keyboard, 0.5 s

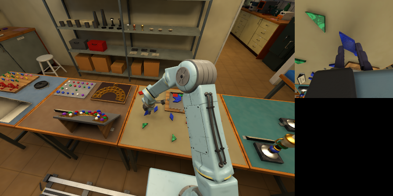R 11 638 497, -4 100 6, -46 -7 88, 27. Base. Camera 703, 0 71 71, 100 0 0

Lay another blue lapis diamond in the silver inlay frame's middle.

> d105 w45 i3 q3 j2 x27
